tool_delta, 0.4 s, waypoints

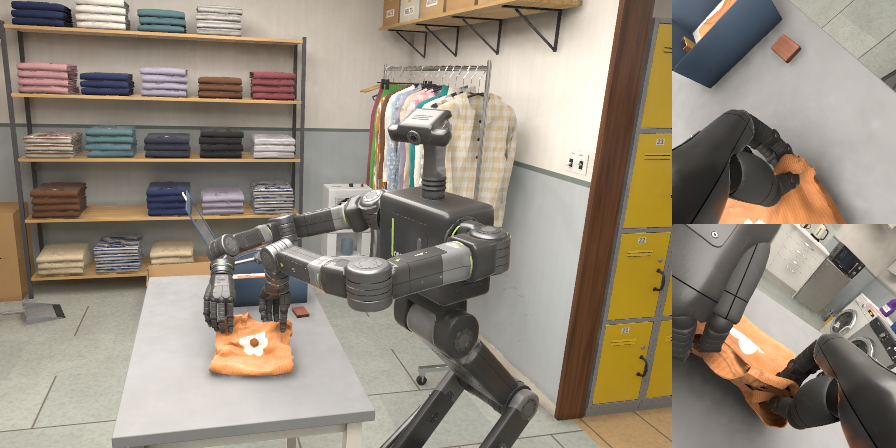R -260 647 1347, 6 98 -21, 11 -21 -97, 4, tips 15 36 125, 23 53 127, 4 56 126, -13 48 122, -28 49 109. L -118 647 1364, 6 97 -24, 20 -25 -95, 5, tips 16 -36 124, 23 -56 126, 4 -57 126, -13 -52 122, -27 -51 109. Base. Camera 713, 1 26 97, 100 -4 0

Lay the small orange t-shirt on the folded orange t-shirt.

R504521476503499496496t503531486i496481492m500489495r500500499l500500500 L502519476504500497495t502471488i497517493m501511495r500503499l500500500 B500500500
